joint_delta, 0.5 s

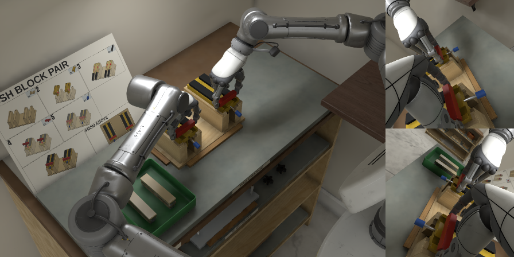R joints 79 70 -70 96 124 -64 -48, 646 -246 135, 0 0 -100, 8 100 0, 47, tips 11 7 134, 16 91 136, 7 49 67, -12 47 60. L joints 82 33 -62 92 96 -62 -16, 650 -78 135, 2 -1 -100, -5 100 -1, 46, tips 12 -9 134, 17 -93 136, 7 -49 68, -11 -47 60. Torso joints 647. Base. Camera -17 533 1127, 48 -47 -74, -70 -71 -1

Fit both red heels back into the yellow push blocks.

R480544516565515499482511t499492500i501512500m500499506r500498505 L490522505564508490509510t499508500i500491499m500501506r500502505 B500500500
